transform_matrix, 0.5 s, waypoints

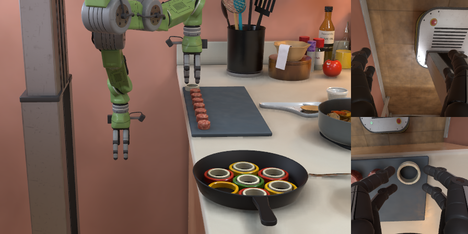R 342 216 971, 0 0 -100, 3 100 0, 47, tips 18 -31 147, 18 31 146, -18 31 147, -18 -31 147. L 86 284 678, 0 0 -100, 0 -100 0, 126, tips 18 74 147, 18 -74 147, -18 -74 147, -18 74 147. Base. Camera 211 -1710 1455, 4 95 -31, 100 -4 0
right matrix: -1.000 0.026 0.002 0.342 0.026 1.000 -0.002 0.216 -0.002 -0.002 -1.000 0.971; gripper: 0.047; thumb: 0.018 -0.031 0.147; index: 0.018 0.031 0.146; middle: -0.018 0.031 0.147; ring: -0.018 -0.031 0.147
left matrix: 1.000 -0.001 -0.002 0.086 -0.001 -1.000 -0.001 0.284 -0.002 0.001 -1.000 0.678; gripper: 0.126; thumb: 0.018 0.074 0.147; index: 0.018 -0.074 0.147; middle: -0.018 -0.074 0.147; ring: -0.018 0.074 0.147
base: 0.000 0.000 0.000

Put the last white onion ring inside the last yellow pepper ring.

right matrix: -1.000 0.026 -0.001 0.343 0.026 1.000 0.002 0.214 0.001 0.002 -1.000 0.969; ring: -0.018 -0.032 0.147
